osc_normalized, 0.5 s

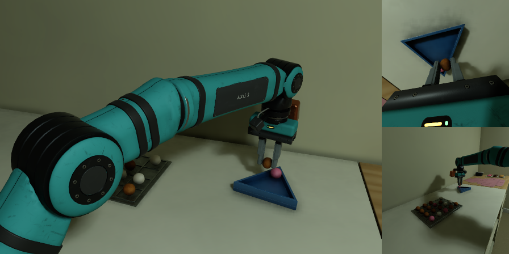R 994 -146 74, 0 0 -100, -12 99 0, 26. Camera 166 -444 558, 76 49 -42, 56 -83 5

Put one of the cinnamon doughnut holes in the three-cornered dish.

[0.002, 0.004, -0.005, 0.000, 0.000, 0.000, 0.55]
